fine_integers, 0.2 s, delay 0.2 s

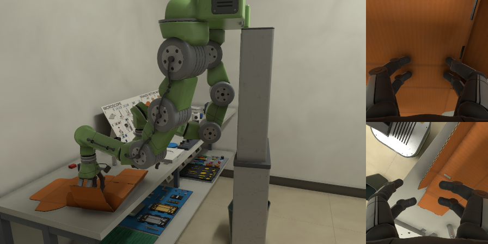R 358 -136 74, 1 0 -100, 83 56 1, 70, tips 18 -57 147, 18 30 130, -18 30 130, -18 -30 131. L 509 55 15, 1 0 -100, -2 100 0, 69, tips 18 44 145, 18 -41 144, -18 -41 145, -18 45 144. Base. Camera -128 992 596, 25 -94 -25, -97 -25 -2
35777,-13646,7447,14625,27722,83,7034,1816,-5654,14654,1842,2980,13049,-1842,2960,13042,-1842,-2962,13058,50937,5452,1536,-240,31273,-50,6937,1846,4428,14485,1842,-4109,14416,-1842,-4118,14461,-1842,4488,14443,0,0,0

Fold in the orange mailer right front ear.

35218,-13867,7215,15411,27369,72,5639,1816,-5014,14936,1842,1534,12453,-1842,1511,12443,-1842,-1517,12461,50583,5735,-391,-283,31342,-27,7084,1846,4124,14596,1842,-4606,14661,-1842,-4522,14649,-1842,4087,14634,7,-2,-2
